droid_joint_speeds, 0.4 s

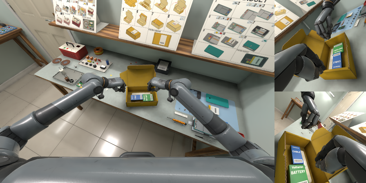R joints 9 40 -28 114 59 -42 -23, 540 -88 912, 22 30 -93, 53 76 37, 0, tips 16 41 123, 24 52 125, 6 50 125, -13 51 121. L joints 19 53 -38 116 65 -43 -16, 524 101 916, 12 -20 -97, -50 84 -23, 0, tips 15 -48 120, 24 -51 125, 6 -51 124, -13 -52 121. Torso joints 724. Base. Head 0 54. Camera 123 0 1468, 58 0 -81, 0 -100 0

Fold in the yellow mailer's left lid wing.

[0.02, -0.09, -0.16, -0.29, 0.18, 0.15, -0.37, 1.00, 0.000, 0.000, 0.000, 0.000, 0.000, 0.000, 0.000, 0.000, 0.000, 0.000, 0.000, 0.000, 0.24, 0.08, 0.31, -0.54, 1.00, -0.34, -0.95, 1.00, -0.010, 0.050, 0.032, 0.003, -0.031, 0.019, 0.000, -0.017, 0.011, 0.000, 0.000, 0.000, 0.003, 0.000, 0.000, 0.000, 0.00, 0.00]
